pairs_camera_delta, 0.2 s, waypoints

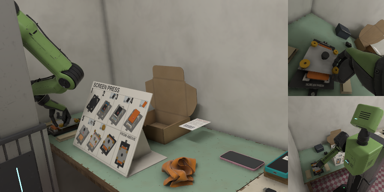R -418 140 1493, 7 97 24, 94 -14 29, 25, tips 13 27 124, 25 66 125, 5 68 126, -10 43 57. Base. Camera 528, -10 -96 -26

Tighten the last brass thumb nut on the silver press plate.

position x=+0 y=-2 z=+0 grip=+3 thumb thumb_x=+1 thumb_y=-3 thumb_z=+0 index index_x=-1 index_y=+2 index_z=+0 middle middle_x=+1 middle_y=+1 middle_z=+0 ring ring_x=+0 ring_y=-1 ring_z=+4 | base forward=+0 left=+0 turn_left=+0.0
